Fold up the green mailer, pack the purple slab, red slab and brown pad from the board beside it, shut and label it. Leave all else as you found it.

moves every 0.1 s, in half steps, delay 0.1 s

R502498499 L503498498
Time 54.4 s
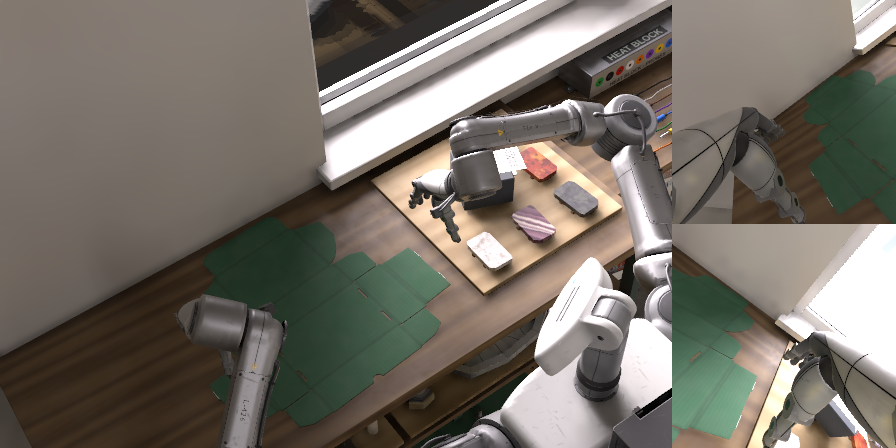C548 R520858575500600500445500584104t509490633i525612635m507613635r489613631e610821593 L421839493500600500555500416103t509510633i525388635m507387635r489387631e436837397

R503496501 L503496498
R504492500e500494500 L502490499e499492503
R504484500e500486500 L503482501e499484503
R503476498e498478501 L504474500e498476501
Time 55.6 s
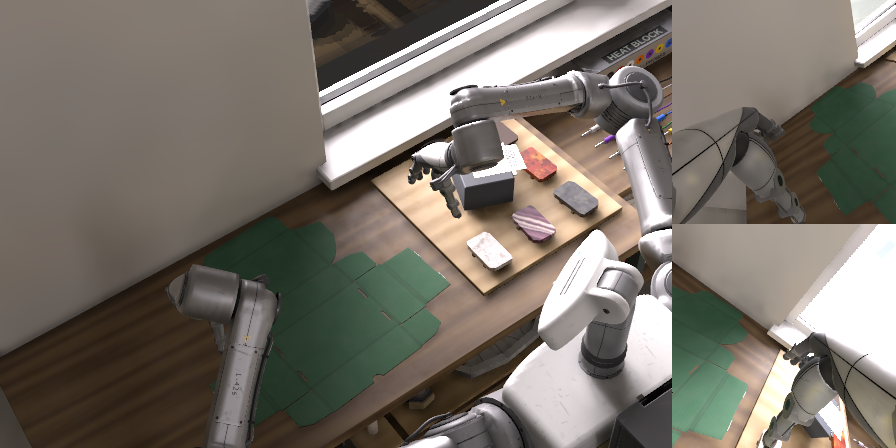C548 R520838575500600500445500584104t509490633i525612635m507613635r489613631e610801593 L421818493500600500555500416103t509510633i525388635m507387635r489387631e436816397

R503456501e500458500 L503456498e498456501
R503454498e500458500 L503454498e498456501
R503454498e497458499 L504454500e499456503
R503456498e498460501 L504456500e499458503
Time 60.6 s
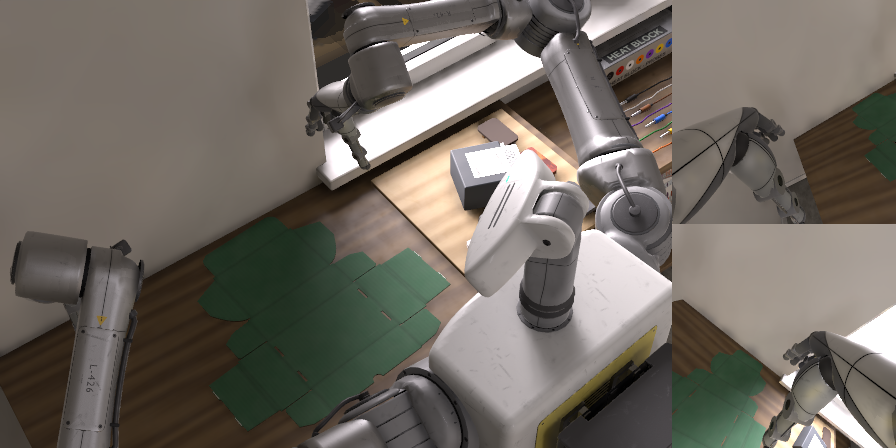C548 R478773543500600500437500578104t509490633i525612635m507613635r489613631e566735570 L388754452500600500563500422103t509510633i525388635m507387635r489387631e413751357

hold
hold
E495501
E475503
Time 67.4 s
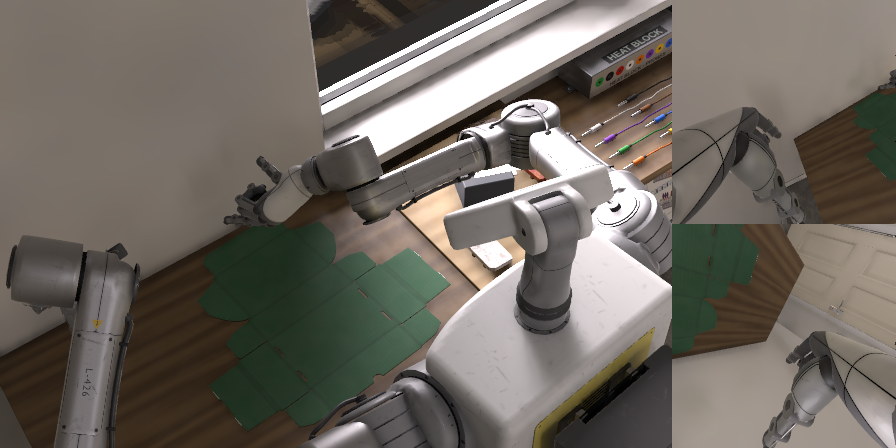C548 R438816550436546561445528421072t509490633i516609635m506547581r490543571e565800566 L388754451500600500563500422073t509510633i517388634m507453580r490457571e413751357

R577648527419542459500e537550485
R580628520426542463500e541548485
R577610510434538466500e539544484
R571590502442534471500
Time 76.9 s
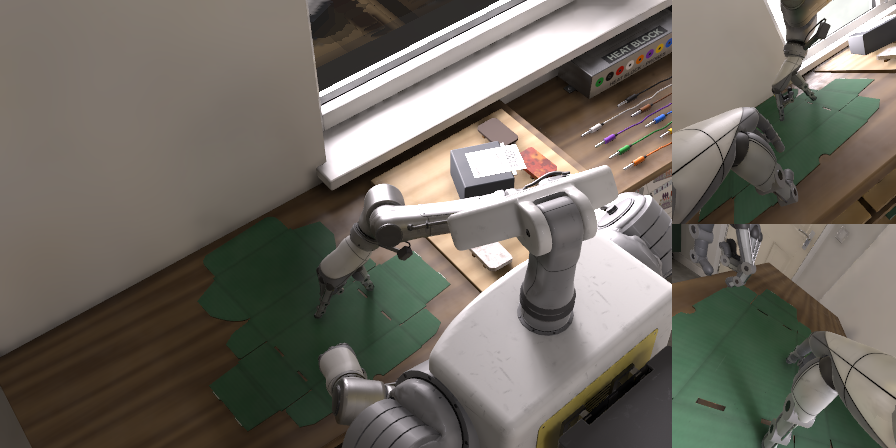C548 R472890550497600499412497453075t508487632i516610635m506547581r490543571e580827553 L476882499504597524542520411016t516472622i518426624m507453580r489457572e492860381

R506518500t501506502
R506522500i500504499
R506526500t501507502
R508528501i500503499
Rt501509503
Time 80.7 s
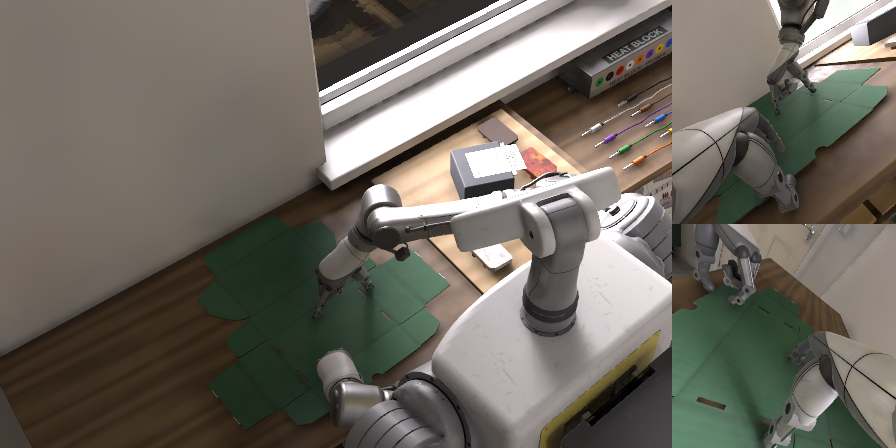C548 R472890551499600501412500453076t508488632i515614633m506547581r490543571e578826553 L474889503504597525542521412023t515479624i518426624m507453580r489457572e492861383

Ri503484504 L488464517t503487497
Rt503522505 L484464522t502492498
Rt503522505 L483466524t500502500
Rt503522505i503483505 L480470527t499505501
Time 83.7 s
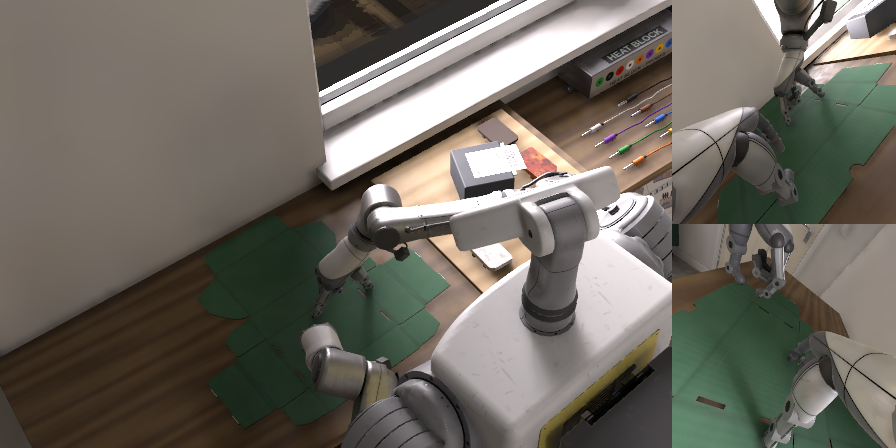C548 R472890551499600501411500454075t509489633i516614633m506547581r490543571e578826553 L466880508495598517533518407016t516472622i518426624m507453580r489457572e474859393

Rt503522505
L499502502
Rt503523505
hold
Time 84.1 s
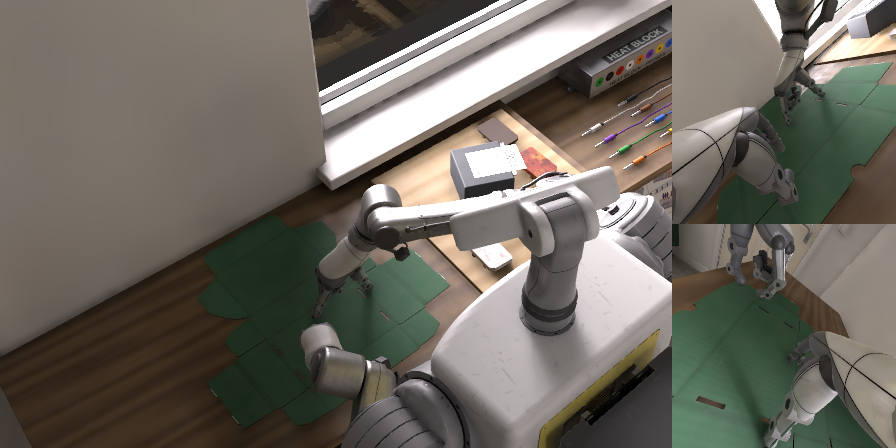C548 R472890551499600501411500454075t509490633i517614633m506547581r490543571e578826553 L466880509495598517533518407016t516472622i518426624m507453580r489457572e473859393

R508536496t503522504
R508538496t503521504i502484504
R508540496
hold
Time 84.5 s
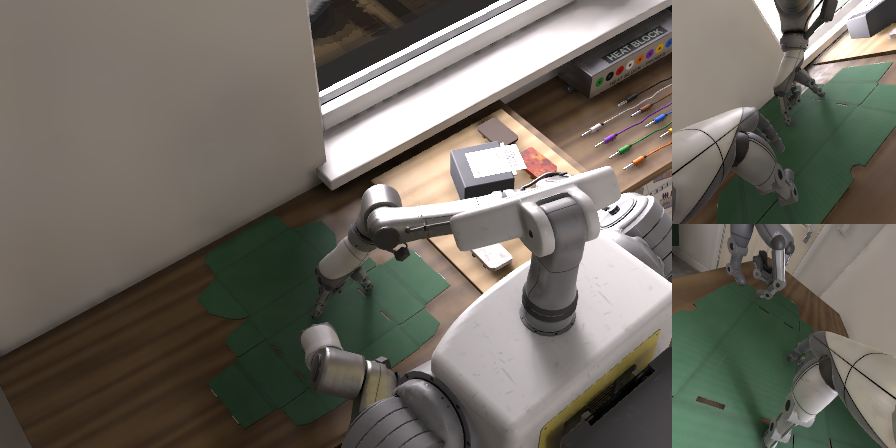C548 R472890551499600501411500454075t509489633i516614633m506547581r490543571e578826553 L466880509495598517533518407016t516472622i518426624m507453580r489457572e473859393

hold
R510542497
hold
Rt503522505 L513502492
L543508475503498497500
Rt503523505 L566520468507496492500e558506455
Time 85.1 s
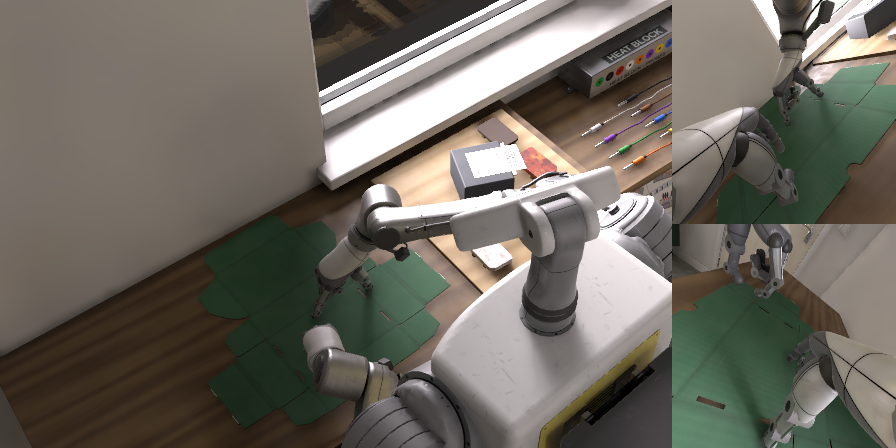C548 R472890551499600501411499454075t509489633i516614633m506547581r490543571e578826553 L470881506495598518534518408016t516472622i518426624m507453580r489457572e477860390

L571534480512492483500
Rt503522505 L553544495513492481500
Rt503521504i503484504 L524544504507494487500
L502536505
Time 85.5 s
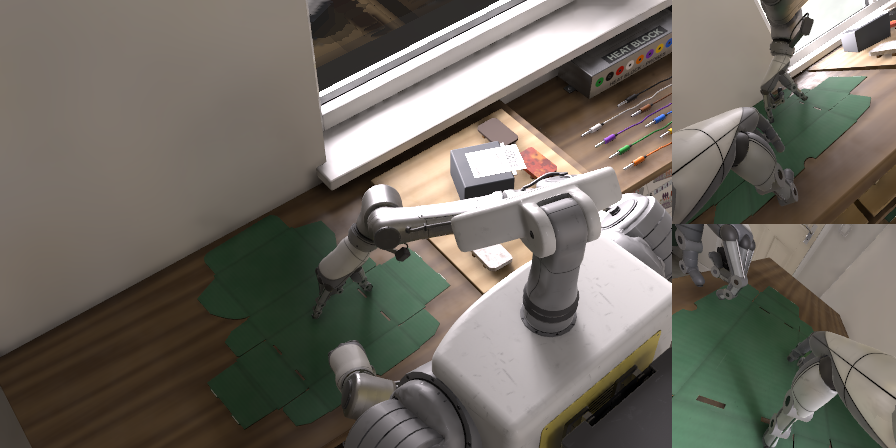C548 R472890551499600501411500454075t509490633i516614633m506547581r490543571e578826553 L481888504504597525540521411016t516472622i518426624m507453580r489457572e489861383

Rt503520504 L494526506
L494516504
L495508507
Rt503521504 L492506510
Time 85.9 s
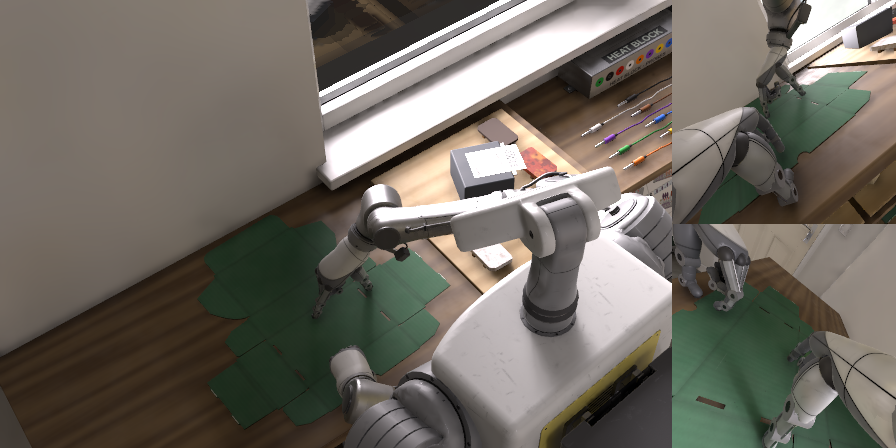C548 R472890551499600501411500454075t509489633i516614633m506547581r490543571e578826553 L480892505505597525541521411016t516472622i518426624m507453580r489457572e489861384

Ri504484504 L488504515
Rt503522504 L486504516
L486506514
Lt501494500
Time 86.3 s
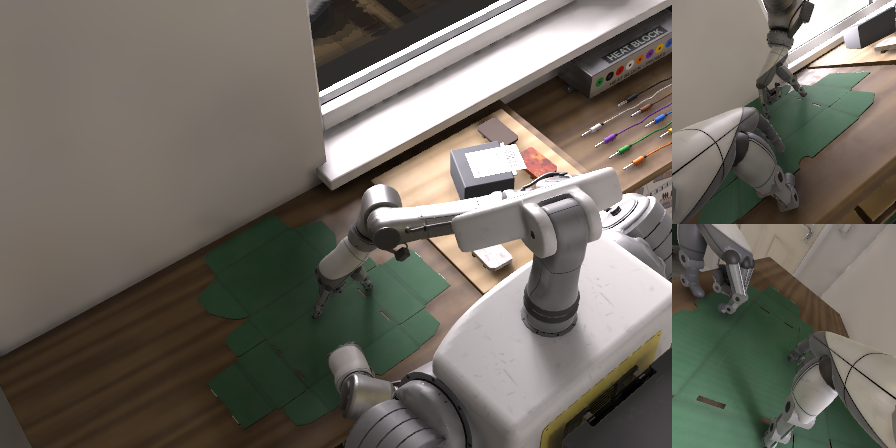C548 R472890551499600501411500454075t509489633i516614633m506547581r490543571e578826553 L480891507505597524541520411023t515479622i518426624m507453580r489457572e488861386

L489508507t501491500
Rt503522505i504483505 Lt502490500
R508544496 Lt502488500
Lt502487499
Rt503521504 L489506507t502486499
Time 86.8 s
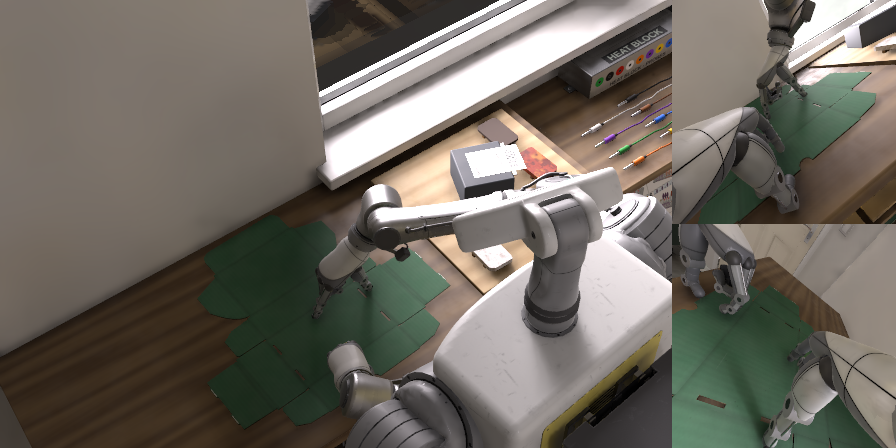C548 R472890551499600501411500454074t509490633i516614633m506547581r490543571e578826552 L480891507505597524541520411023t515479623i518426624m507453580r489457572e488861386

Rt503520504 L489498507t503485499
L487488508t503484498
Rt503520504 L487478512t503483497
L486470514502502501500t503482496
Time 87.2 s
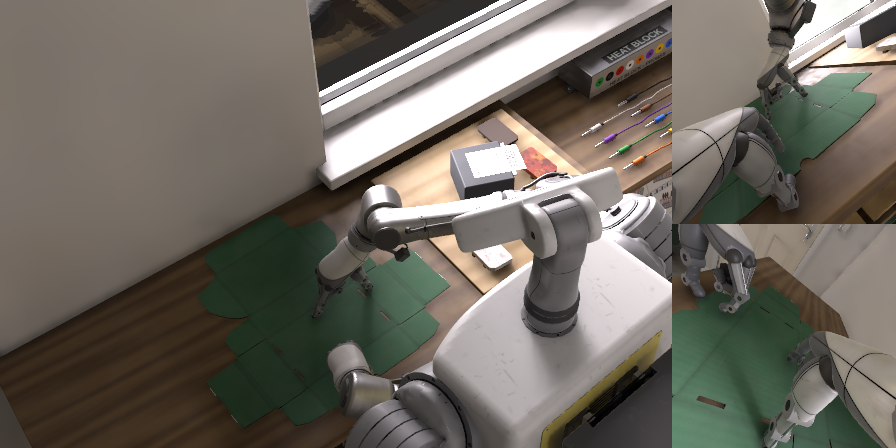C548 R472890551499600501411500454075t509489633i515614634m506547581r490543571e578827552 L479890507505597524541520411022t515478624i518426624m507453580r489457572e488861387

Ri505484504 L484464520t504481495
L481464525t504479494
L478464533t504478494
Ri506484504 L474468538t505476493e465500539
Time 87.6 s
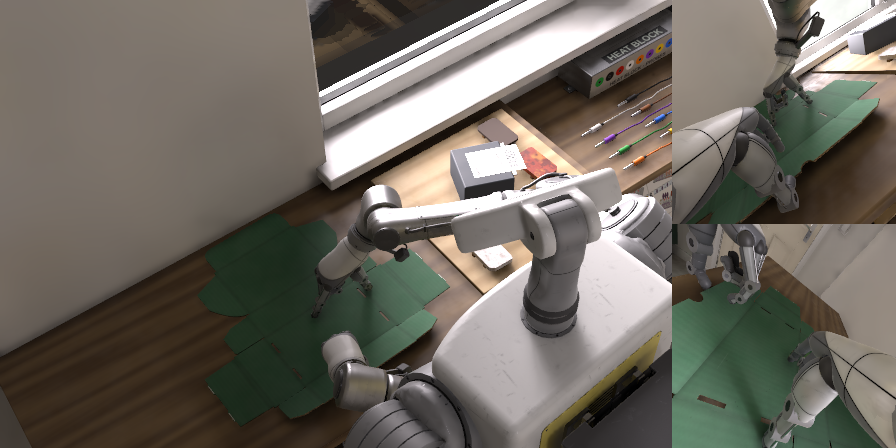C548 R472890551499600502411500454075t509489633i515614633m506547581r490543571e578827552 L477883509505597524541520411023t515479624i518426624m507453580r489457572e484861391

L470476542t505475493
Ri507484505 L473488541t505474493
Rt503521505
R512546496 L493504513t499503502
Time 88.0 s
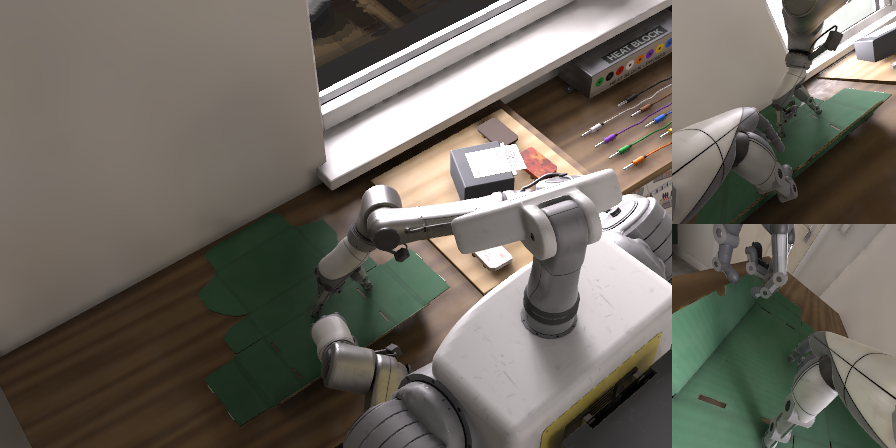C548 R472890551499600501411500455075t509489633i515613634m506547581r490543571e578827552 L472878515505597524540520411001t519457617i518426624m507453580r489457572e479861398

R512544496 Lt497515505
Ri506484504 Lt497516505
R510542495 Lt498510503
Rt503519504 L499498497
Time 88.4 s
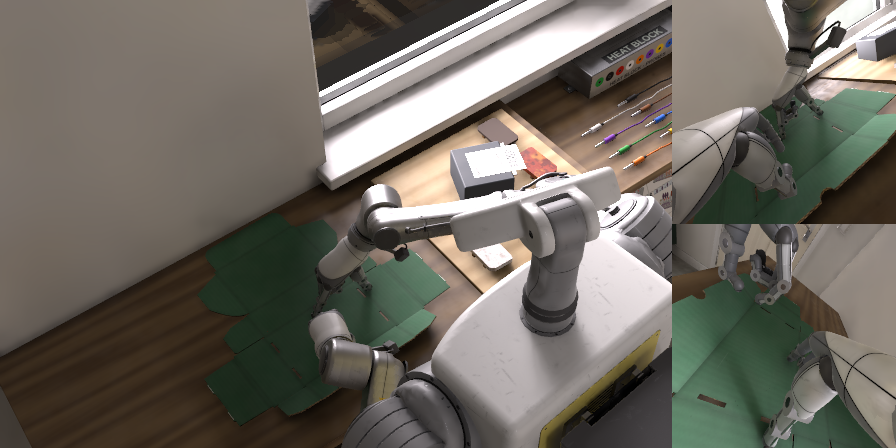C548 R472890551499600501411500455074t509490633i516614634m506547581r490543571e578827552 L472878516505597525540521411013t516469621i518426624m507453580r489457572e479861398

L502482475500502500500
L505468449
L506486430500502500500
L506518428500504500500
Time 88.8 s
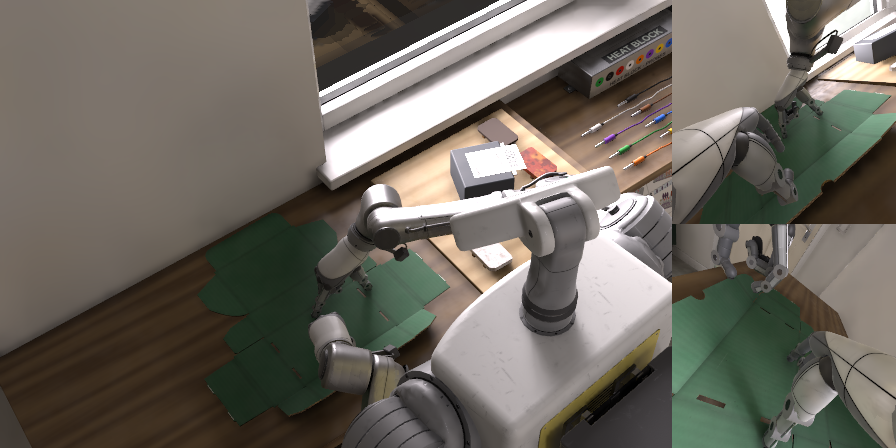C548 R472890551499600501411500455075t509489633i516614634m506547581r490543571e578827552 L473873509505597525539521411016t516472622i518426624m507453580r489457572e479860389

L505536451509502503500
L502538477519498507500
L503538492525496509500
L502538494526496509500
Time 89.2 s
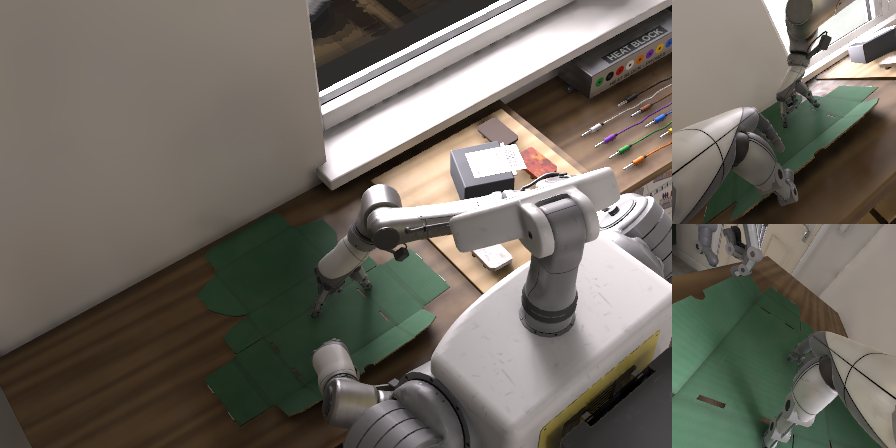C548 R472890551499600501411500455075t509489633i516613634m506547581r490543571e578827552 L473880500502594533538530413016t516472622i518426624m507453580r489457572e487859375

L501532498517498506500
L499526504
L488516515498500499500
Rt503519504 L483512524492500497500
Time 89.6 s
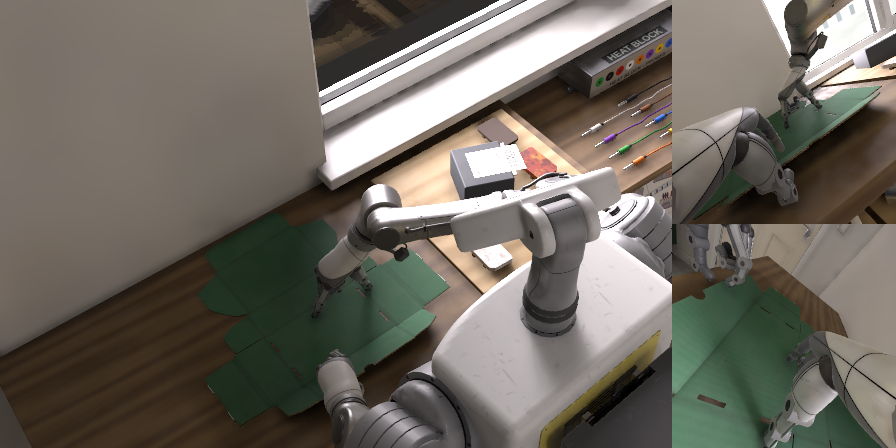C548 R472890551499600501411500455075t509489633i516614634m506547581r490543571e578827552 L473886500498591542538540417016t516472622i518426624m507453580r489457572e493858373

L482504528489500496500e451506536
L484500526483502494500e442504539
L484490522479504493500e433500546
L486476521475504491500e430498554
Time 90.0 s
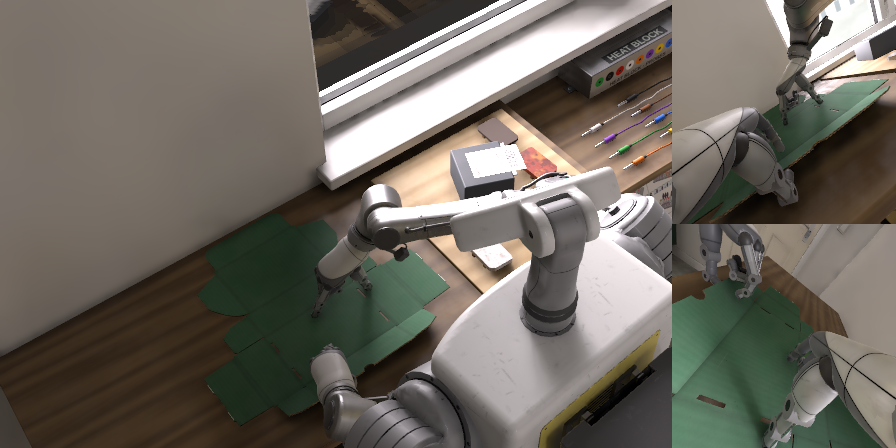C548 R472890551499600501411500455075t509489633i516613634m506547581r490543571e578827552 L470887505501594534538531413017t516473623i518426624m507453580r489457572e482859381

L486468523483502494500
L482468526t500499499
L480470527
L479474531498500499500t501497499
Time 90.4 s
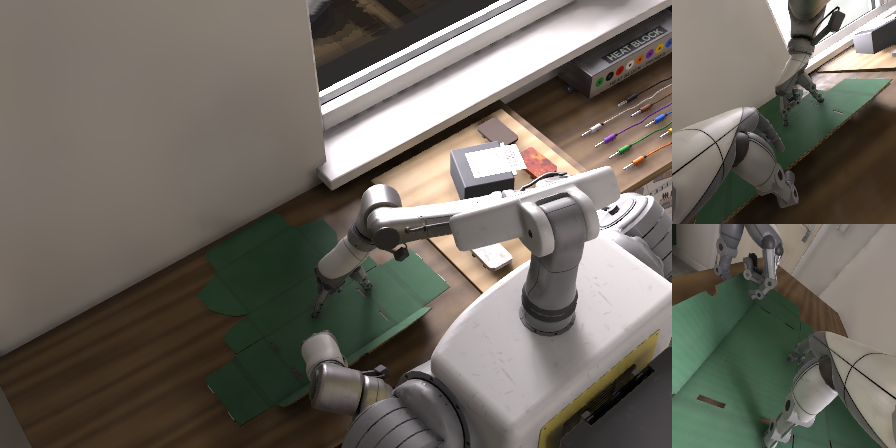C548 R472890551499600501411500455075t509489633i517613634m506547581r490543571e578827552 L467881509505597525538521410019t515475623i518426624m507453580r489457572e473859390

L483486536495502502500
L486498540489502507500t501494498
L483502543490500511500t501493498
Rt503520504 L478506545492500512500
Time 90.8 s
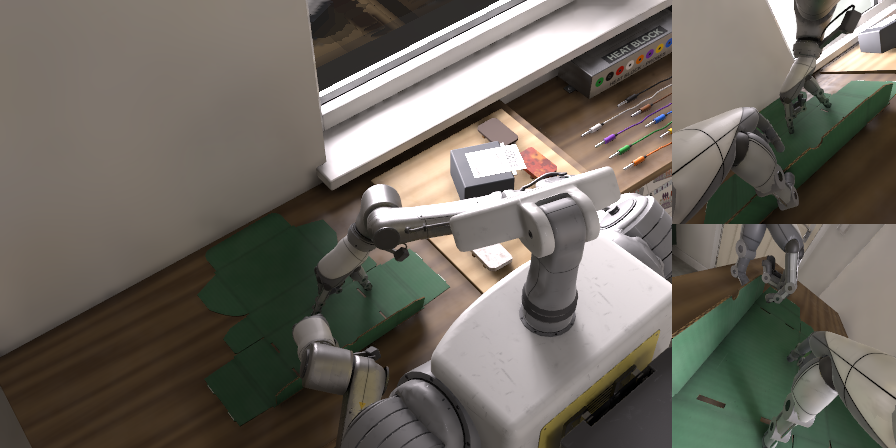C548 R472890551499600501411500455075t509489633i516613634m506547581r490543571e578827552 L464879515502598520537518409020t515476622i518426624m507453580r489457572e469858400

L474510544493500513500t501492498
Rt503519504 L475516540496500511500
L478518533t502492498
L483520524t501493499
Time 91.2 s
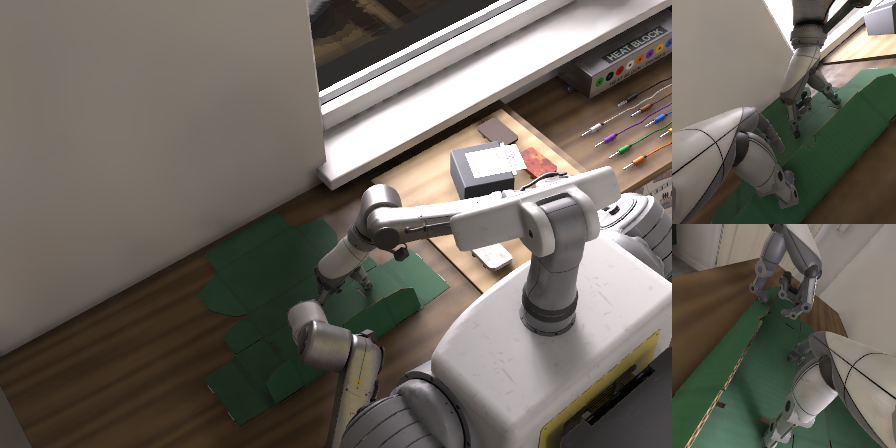C548 R472890551499600501411500455075t509489633i517613634m506547581r490543571e578827552 L458881523494598516536517408016t516473621i518426624m507453580r489457572e467857408

Rt502518504 L488514515
L494508506
Ri505484504 L503498492t501492500
Rt502517504 L515486476
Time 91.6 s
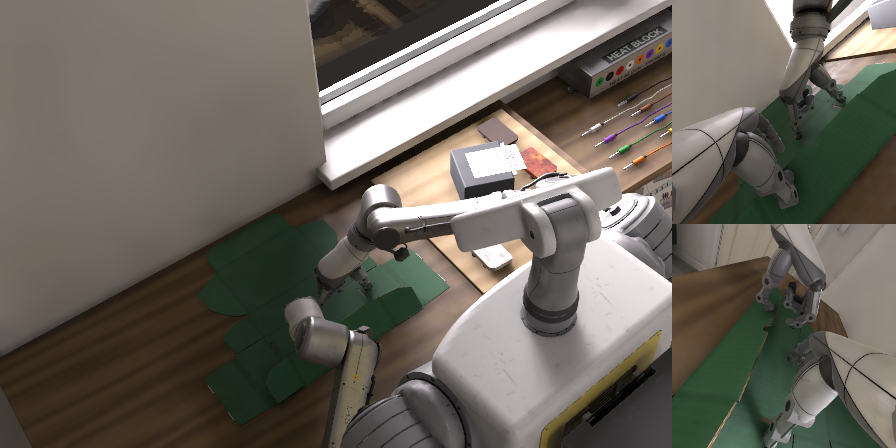C548 R472890551499600501411500455075t509489633i516613634m506547581r490543571e578827552 L457882525494598516536518408017t516474621i518426624m507453580r489457572e467857409

L526484462t501493500e508506467
L531490454500502500500e510506459
Ri505485504 L522502444500508500500t500499501e499500442
L509510439500514500500t500501501
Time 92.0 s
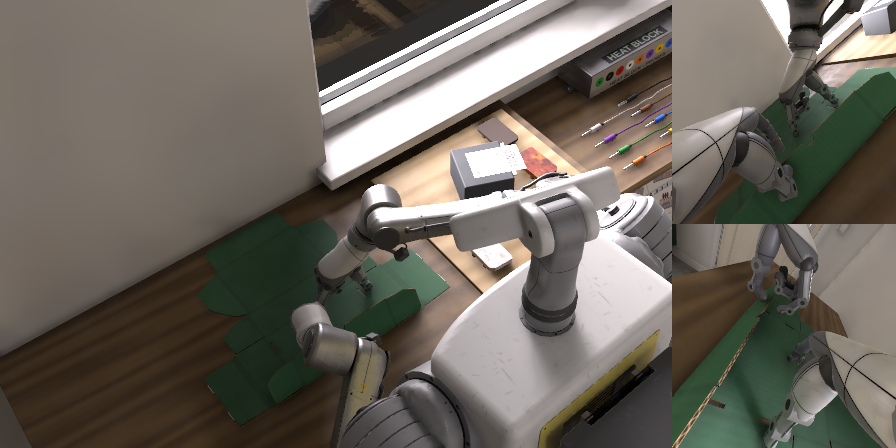C548 R472890551499600501411499455075t509489633i516613634m506547581r490543571e578827552 L462879517494598517535518408010t517466621i518426624m507453580r489457572e468858400

L499510455t500502501
L498506480498504499500t500503500
L499502497498502499500t499504500
Lt499504500
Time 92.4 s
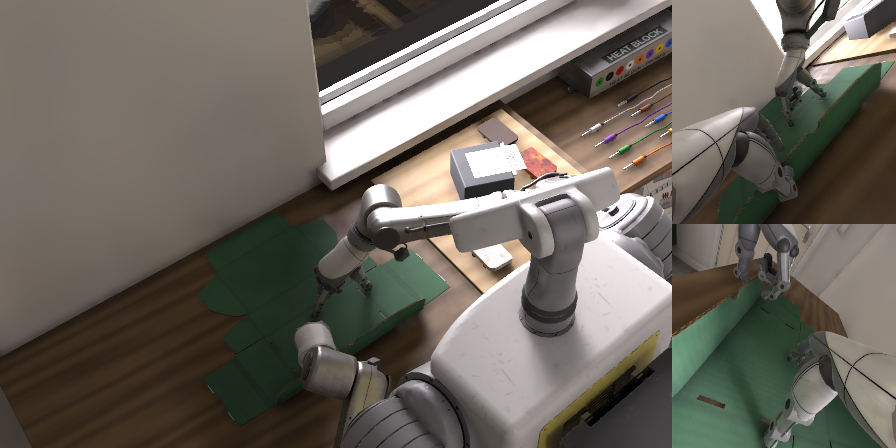C548 R472890551499600501411499455075t509489633i516613634m506547581r490543571e578827552 L463880510495598517529518406013t516469622i518426624m507453580r489457572e466857393

hold
hold
hold
L474510476496512499500
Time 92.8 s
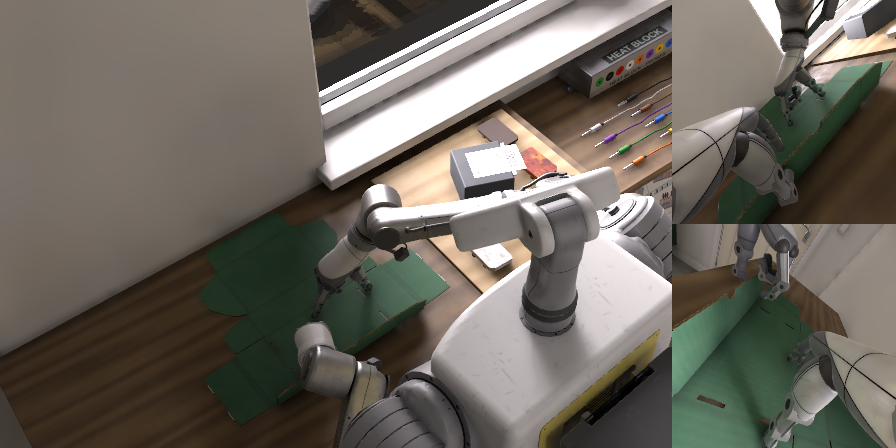C548 R472890551499600501411499455075t509489633i516613634m506547581r490543571e578827552 L463880509495598517529518406016t516472622i518426624m507453580r489457572e466857393

L448518450494524498500
L432518436503530499500
Rt502516504 L436512441511532500500
L453508471510532501500
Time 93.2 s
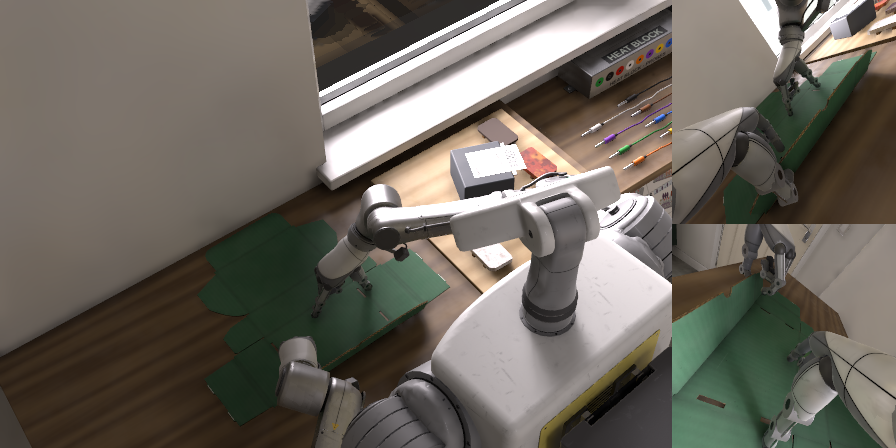C548 R472890551499600501411499455075t509489633i516613634m506547581r490543571e578827552 L453883500498598518513518402016t516472622i518426624m507453580r489457572e450847378

L468502506504530499500
L477496530496532499500
L481490536491534501500
L486490533491530501500
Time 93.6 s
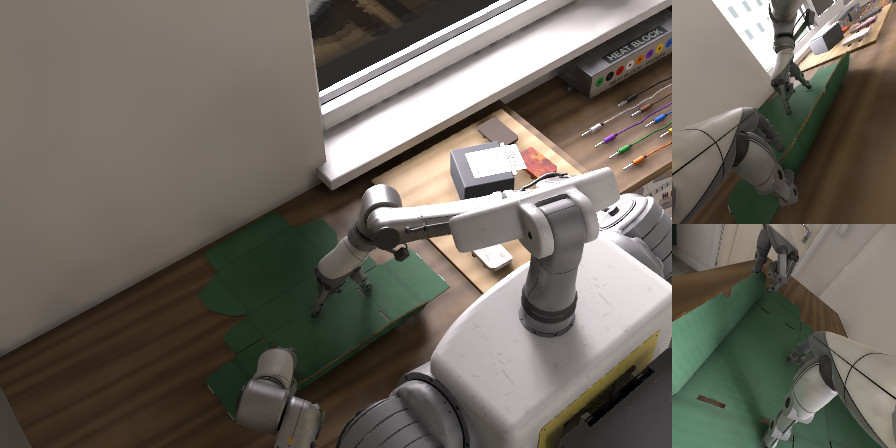C548 R472890551499600501411499455075t509489633i516613634m506547581r490543571e578827552 L446883501502598519490519402017t516473622i518426624m507453580r489457572e432835381

L494492528492524499500
L500492525494520500500
Rt502516504 L501492526493520502500
L505494527493520502500t500498499
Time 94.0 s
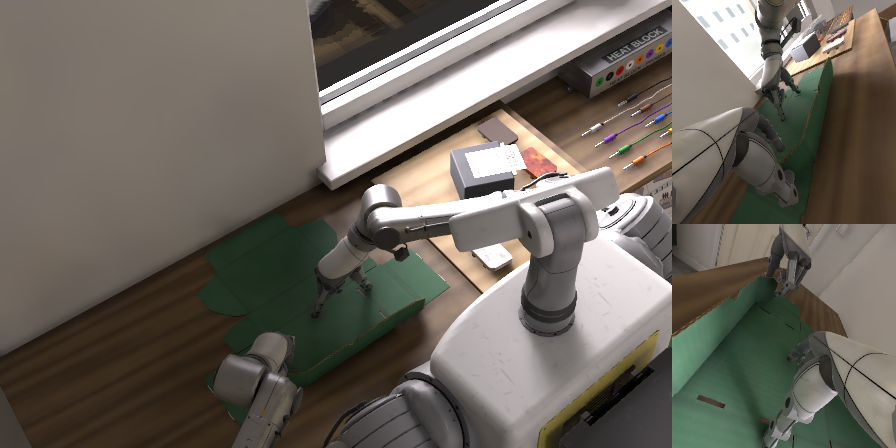C548 R472890551499600501411499455075t509489633i516613634m506547581r490543571e578827552 L445881506504599514473515405017t516474623i518426624m507453580r489457572e422826391

L508496526494520500500
L512496526496520501500
L514494526495520502500
L524494529496526501500t501498499
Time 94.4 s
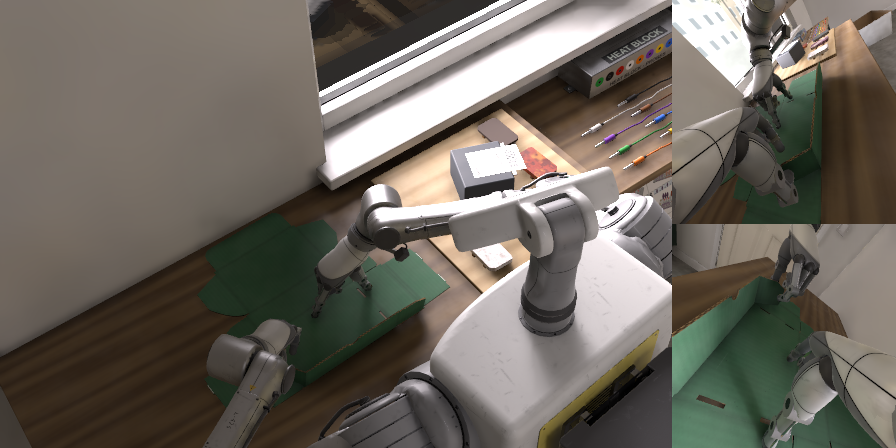C548 R471890551499600501411499455075t509489633i516613634m506547581r490543571e578827552 L447881511504599510459510409017t516473622i518426624m507453580r489457572e417821400

L535496533499532502500
L543498530504532506500
Rt502516503 L548502521509526512500t500498500
L553506512512518515500
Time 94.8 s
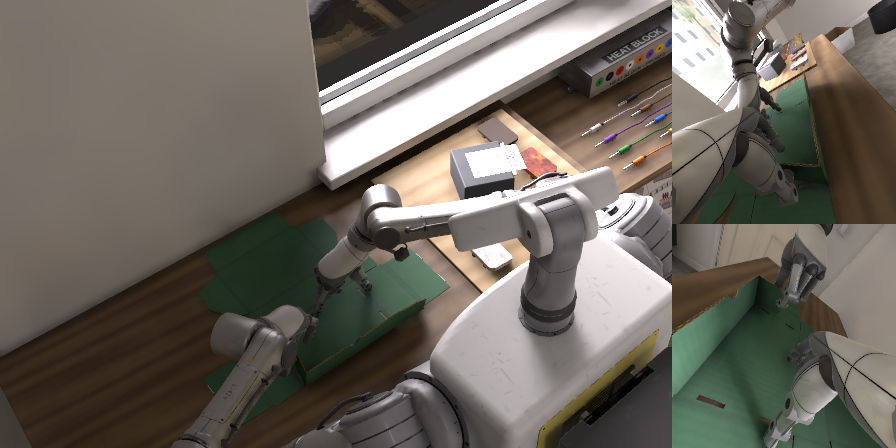C548 R471890551499600501411499455075t509489633i516613634m506547581r490543571e578827552 L454880516502599510440509420016t516472621i518426624m507453580r489457572e415818410

L554512502513512517500
L549514492512506515500
Rt502517504 L543512487511502512500
L527508490t500499501
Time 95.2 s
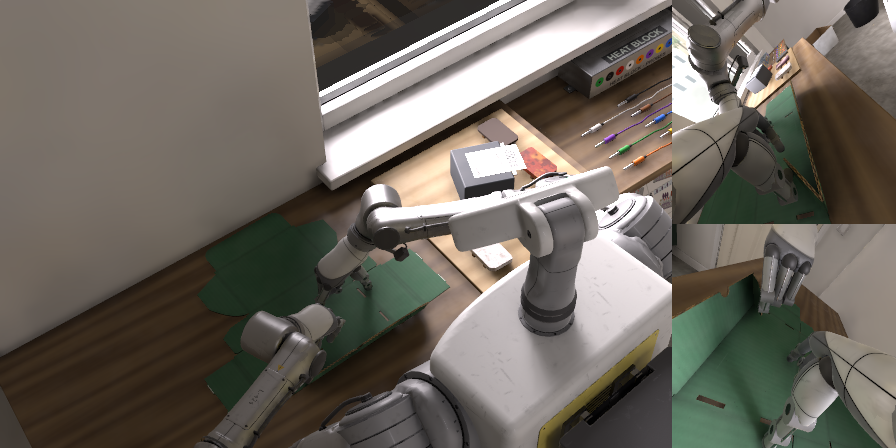C548 R471890551499600501411499455075t509488632i516613634m506547581r490543571e578827553 L464882516492598518434509426015t516471622i518426624m507453580r489457572e421827408

L505504498t500500501
Rt503518504 L473496510493500491500
L445488517485500482500
L431486510480500478500t500501500
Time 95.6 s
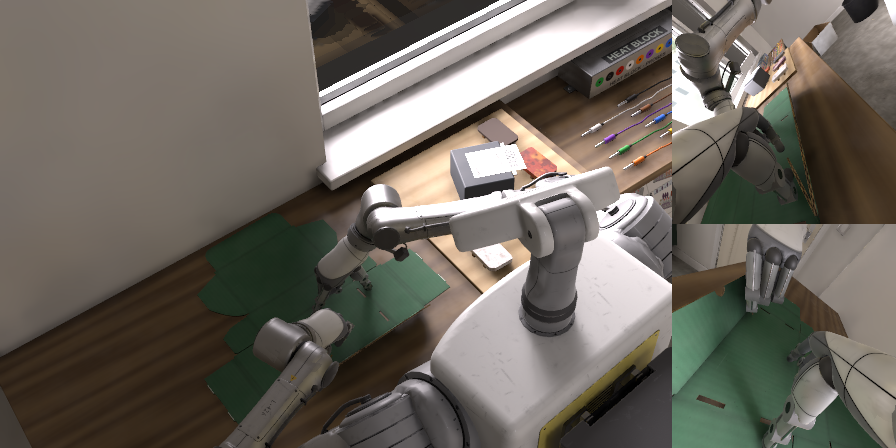C548 R471890551499600501411499455075t509488632i516613634m506547581r490543571e578827553 L463882516494598517434509426015t516471623i518426624m507453580r489457572e418822410

L431490493482500479500
Rt503519504 L445494476488500487500
L459490471
L485458482497506501500
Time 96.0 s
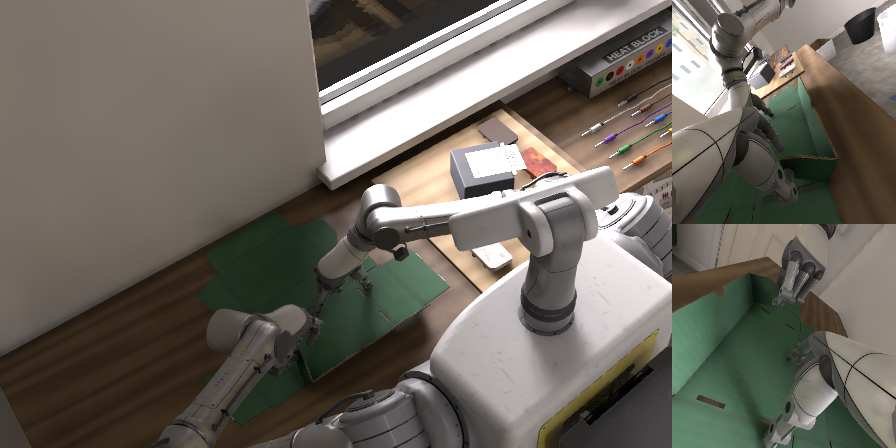C548 R471890551499600501411499455075t509488632i516613634m506547581r490543571e578827553 L451880513506600507435509425016t516472623i518426624m507453580r489457572e411811409

Rt503518504 L512426496494514504500
L546438489494518506500
Rt503517504 L576474470494518506500
Rt502516504 L592508456494516506500
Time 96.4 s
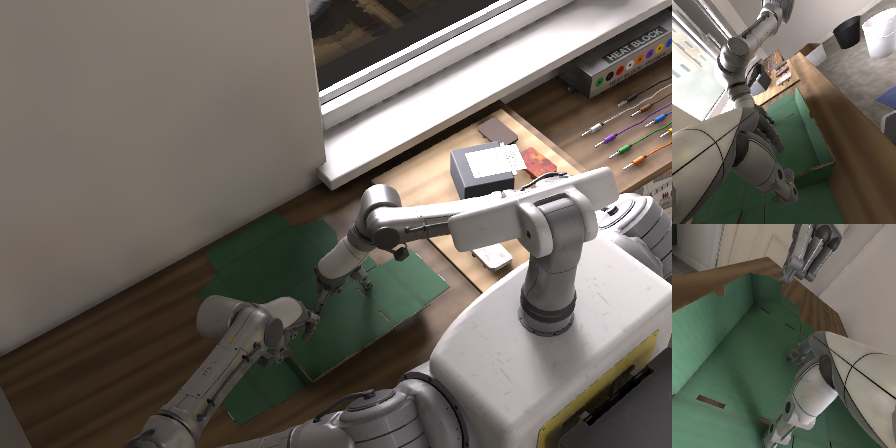C548 R471890551499600501411499455075t509488632i516613634m506547581r490543571e578827553 L456869510503600504428505431016t516472623i518426624m507453580r489457572e408805411

Rt502515504 L589528457494514504500
Rt502514504 L567560477496510501500
L538580501497506501500
L508558520
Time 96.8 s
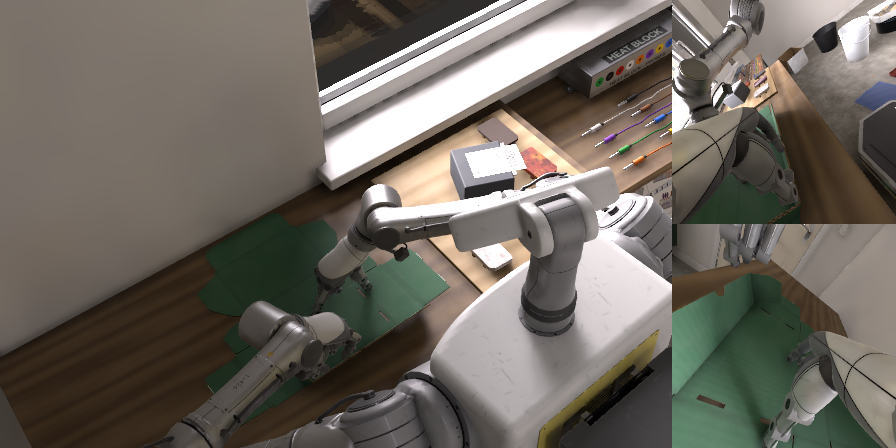C548 R471890551499600501411499454075t509489633i516613634m506547581r490543571e578827552 L472877502501600500422501438016t516472623i518426624m507453580r489457572e413814412

L485516531
Rt502515504 L478494533
L480492527
L483496524
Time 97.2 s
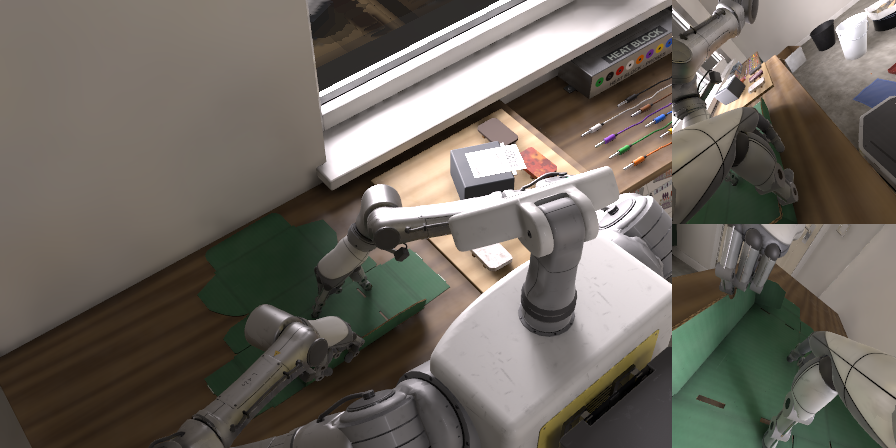C548 R471890551498600501411499454075t509489633i516613634m506547581r490543571e578827552 L469881508500600500421500438016t516472623i518426624m507453580r489457572e413814417

L486496521t500501499
L499494504
L512490485
L514478473
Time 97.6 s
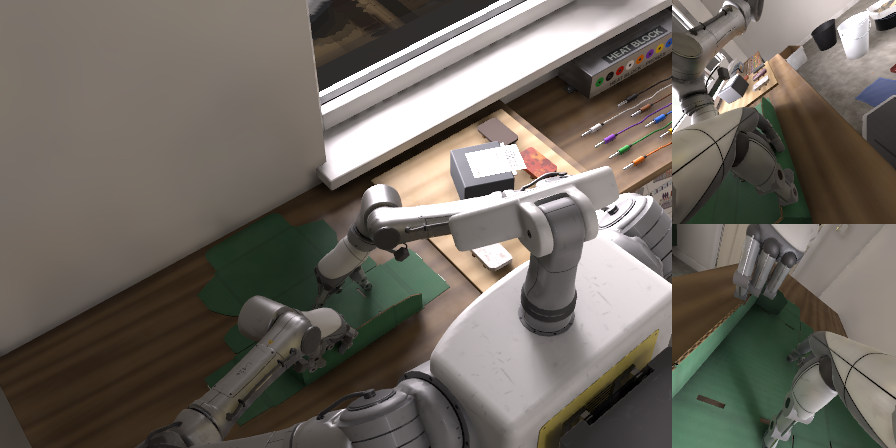C548 R471890551498600501411499454075t509489633i516613634m506547581r490543571e578827552 L468880510500600500421500438016t516473622i518426624m507453580r489457572e413813417

L506464470501500498500
L482444479499494496500
L452432492501486492500
L425448509501484490500t500499501
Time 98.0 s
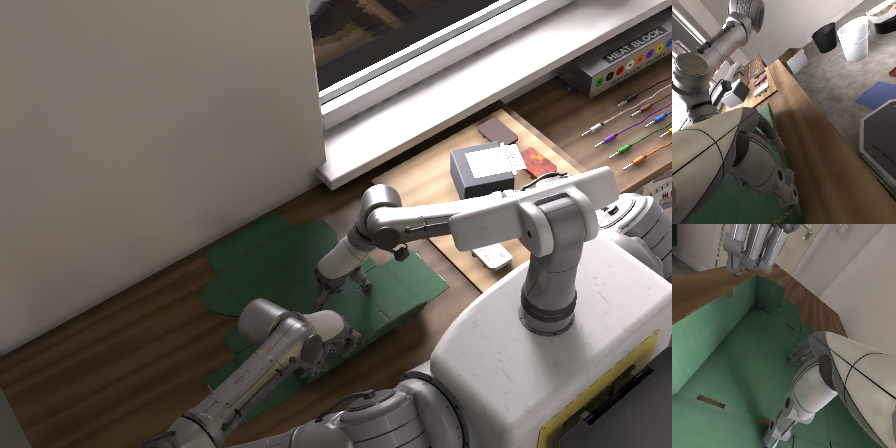C548 R471890551498600501411499454075t509489633i516613634m506547581r490543571e578827552 L467870505502600501423502436017t516473622i518426624m507453580r489457572e409807410

L407476522501484490500
L400496531501484490500
L400502532501484492500
Ri504485504 L400504532501484492500
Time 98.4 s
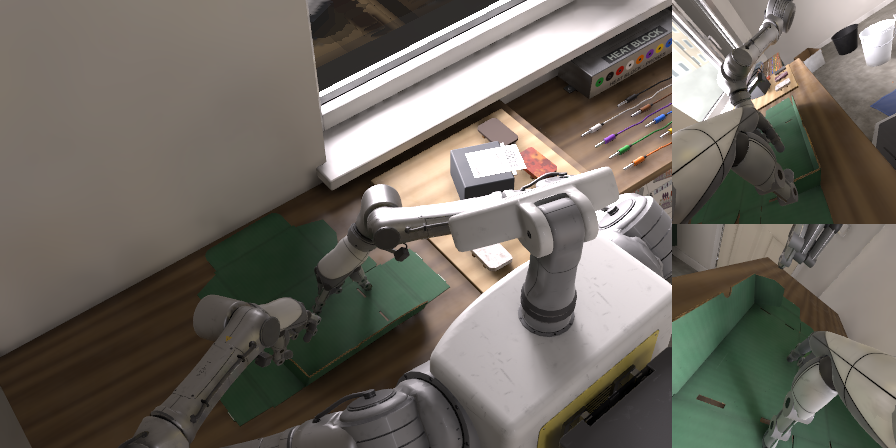C548 R471890551498600501411499454075t509489633i516613634m506547581r490543571e578827552 L448866509509600503432508427016t516472623i518426624m507453580r489457572e406800408

L401506535503484492500
L409520540503484492500e504506525
L421532542501484492500e509514535
Rt502515503 L453524530
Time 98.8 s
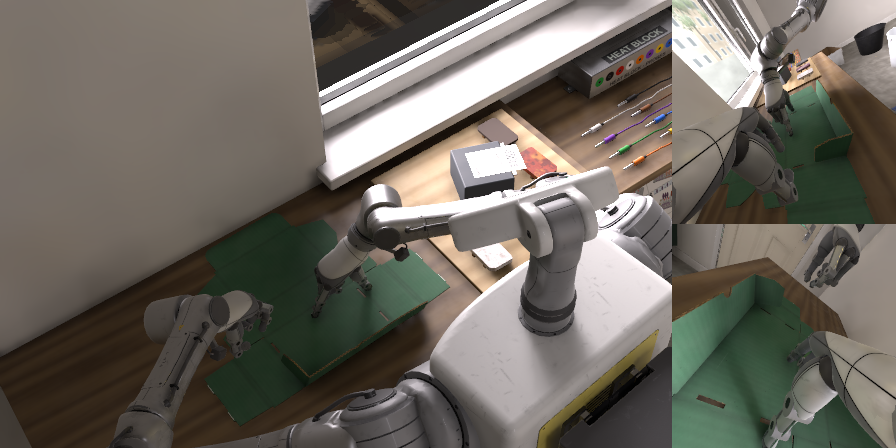C548 R471890551498600501411499454075t509489633i516613634m506547581r490543571e578827552 L428868517515599506441514420016t516472623i518426624m507453580r489457572e407801412

L485510514500496500500
hold
hold
hold
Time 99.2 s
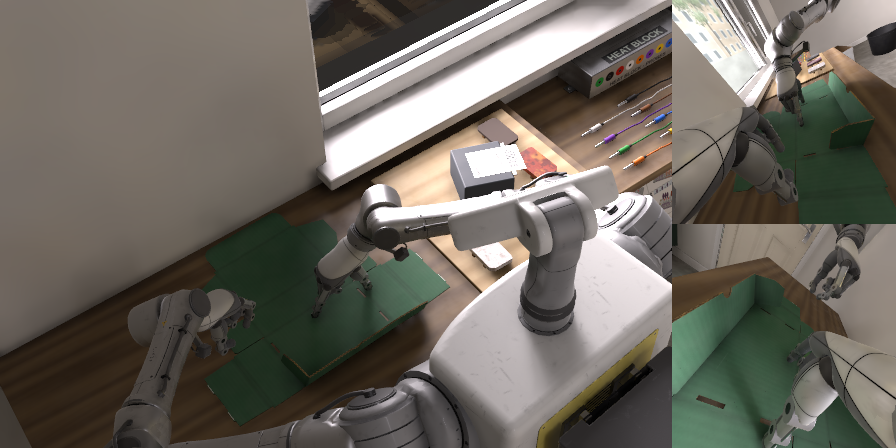C548 R471890551499600501411499454076t508488632i516612634m506547581r490543571e578826552 L424870519516598506444514418016t516472623i518426624m507453580r489457572e407802414

Rt503517504
hold
Ri505485504 L501502503
Rt503518505
hold
L501500503
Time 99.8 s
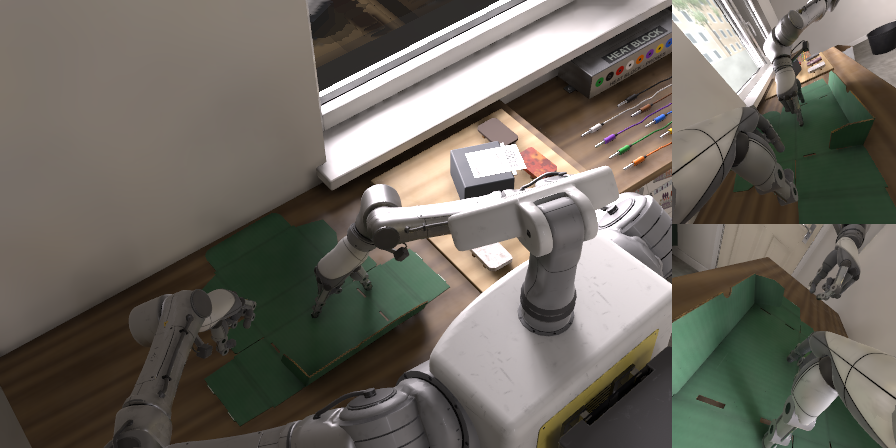C548 R471890551499600501411499454075t509488633i516613634m506547581r490543571e578827552 L424870519516599506444514418016t516472623i518426624m507453580r489457572e407802414

Rt503518504
L490516516501496498500
Rt503518504 L474546538502490494500
Rt503519504i505485504 L461570556503486492500
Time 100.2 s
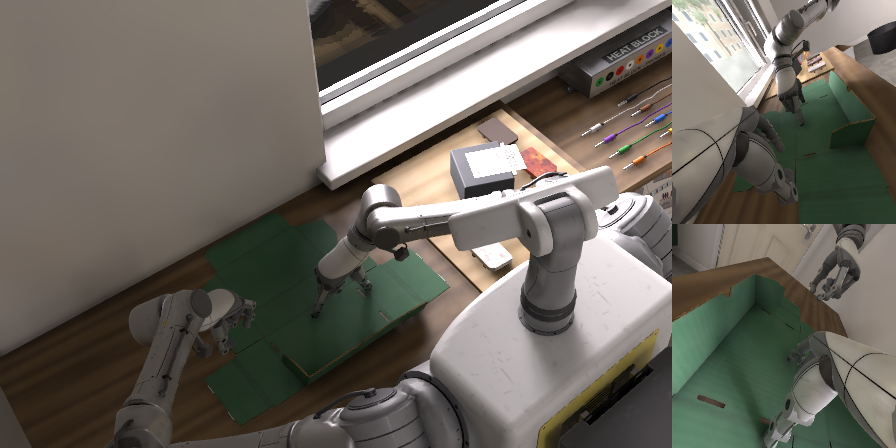C548 R471890551499600501411499454075t509489633i516613634m506547581r490543571e578826552 L423873521517598507446515417016t516472623i518426624m507453580r489457572e409805417

L458576564503484492500
L468560550502488494500
L485530524
L495508507500496500500
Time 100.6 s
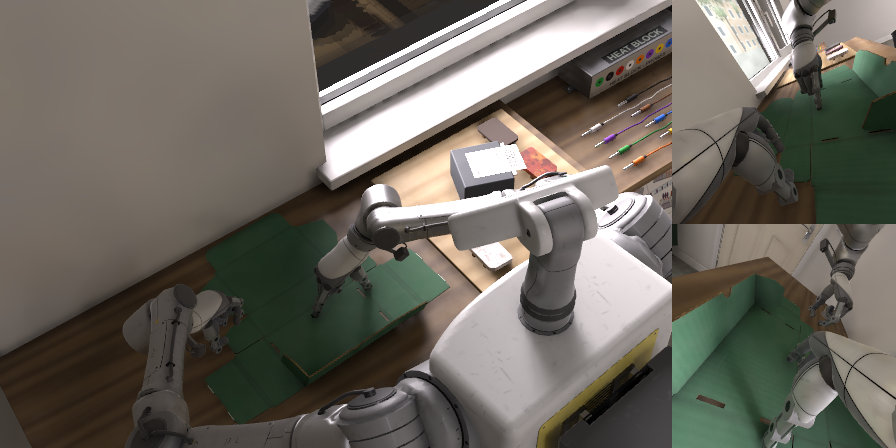C548 R471890551499600501411499454075t509489633i517613634m506547581r490543571e578826552 L416886532522597510454519413016t516472623i518426624m507453580r489457572e415813429

Rt503520505
L500500500
hold
hold
